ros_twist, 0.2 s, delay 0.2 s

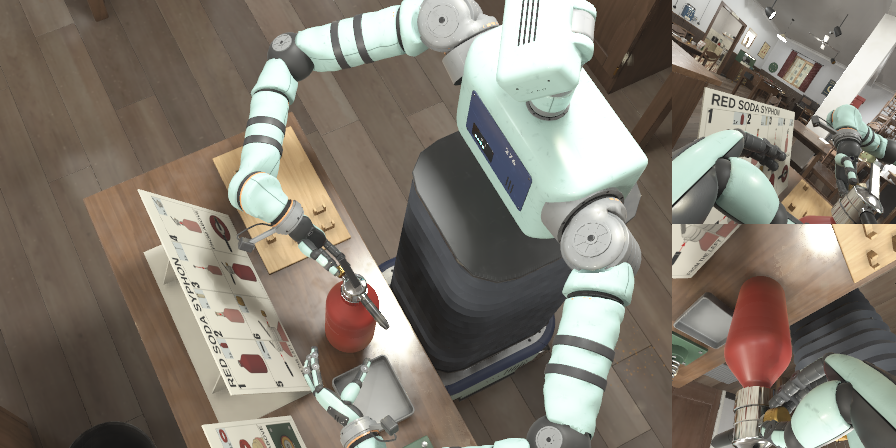R 396 22 255, -23 97 0, -52 -12 -84, 13, tips 13 26 104, 18 50 105, 4 54 106. L 463 167 258, -59 -79 -17, -80 60 0, 78, tips 12 6 104, 18 -85 105, 3 -84 106. Base. Camera 661 491 1677, -19 -35 -91, -90 44 2

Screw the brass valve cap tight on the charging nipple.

right_twist: {linear: {x: -0.007, y: 0.000, z: 0.000}, angular: {x: -0.48, y: 1.95, z: 0.00}}
right_gripper: {position: 0.000}
right_thumb: {thumb_x: 0.000, thumb_y: 0.000, thumb_z: 0.000}
right_index: {index_x: 0.000, index_y: 0.000, index_z: 0.000}
right_middle: {middle_x: 0.000, middle_y: 0.000, middle_z: 0.000}
left_twist: {linear: {x: 0.000, y: 0.000, z: 0.000}, angular: {x: 0.00, y: 0.00, z: 0.00}}
left_gripper: {position: 0.078}
left_thumb: {thumb_x: 0.000, thumb_y: 0.000, thumb_z: 0.000}
left_index: {index_x: 0.000, index_y: 0.000, index_z: 0.000}
left_middle: {middle_x: 0.000, middle_y: 0.000, middle_z: 0.000}
cmd_vel: {linear: {x: 0.000, y: 0.000}, angular: {z: 0.00}}
